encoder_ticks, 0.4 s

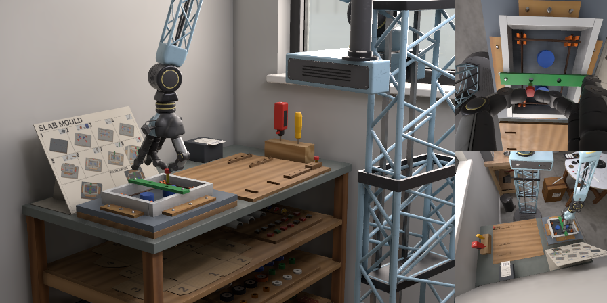R joints -30 57 15 110 -40 19 65, 501 400 1001, -1 0 -100, 98 19 -1, 12, tips 0 -20 158, 30 108 171, 0 15 160, -30 113 167. Torso joints 825. Base. Camera -1216 1608 1543, 75 -63 -23, -64 -76 -1
1711,2696,2219,3294,1590,2264,2793,12,0,-20,158,30,108,171,0,15,160,-30,113,167,825,0,0,2048

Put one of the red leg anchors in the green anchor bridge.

1714,2703,2226,3285,1592,2267,2786,0,0,-18,157,30,113,166,0,12,158,-30,114,166,825,0,0,2048
